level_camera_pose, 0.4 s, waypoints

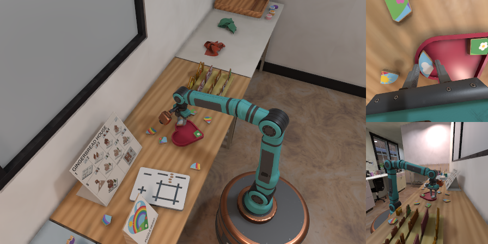R 7 1411 1263, 0 100 0, 69 0 -73, 40. Base. Camera 1453, 1 75 66, 100 -1 0
R502853566500600500569500427040 B500500500

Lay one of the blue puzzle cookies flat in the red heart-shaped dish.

R502855566500600500569500428038
